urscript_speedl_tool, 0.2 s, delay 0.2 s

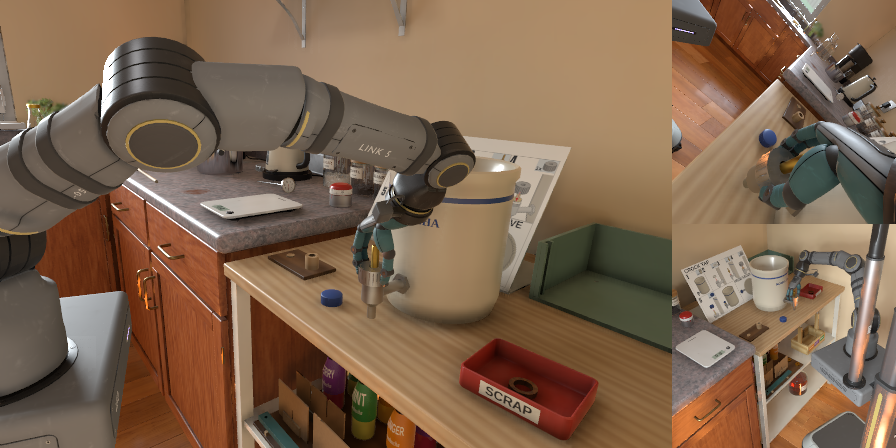R 65 252 600, 0 100 -1, -50 1 86, 38, tips 13 13 105, 21 65 105, 6 64 105. Base. Camera 1203, 1 28 96, 100 -3 0

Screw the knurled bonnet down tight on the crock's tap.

speedl(in_tool([0.000, 0.000, 0.000, 0.03, 0.02, 2.01]), a=5)
rq_move(180)
set_thumb([0.000, 0.000, 0.000])
set_index([0.000, 0.000, 0.000])
set_middle([0.000, 0.000, 0.000])
set_base([0.000, 0.000, 0.00])
